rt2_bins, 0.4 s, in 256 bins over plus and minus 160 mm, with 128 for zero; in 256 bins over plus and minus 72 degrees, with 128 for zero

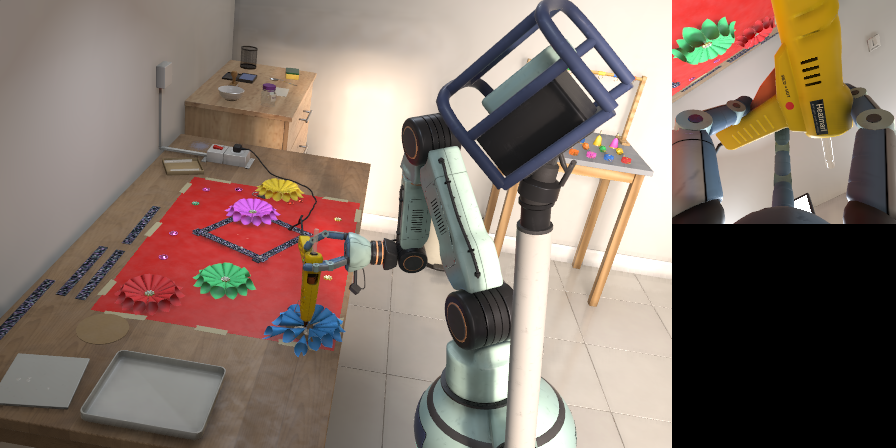R 346 -265 931, 98 18 -6, -4 51 86, 68, tips 0 -46 146, 61 34 148, -9 2 144. Base. Camera 222 1124 1722, 4 -89 -45, -99 -11 13

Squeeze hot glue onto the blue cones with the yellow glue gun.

0 128 129 128 128 128 128 161 128 122 130 136 131 129 123 131 133 128 128 128
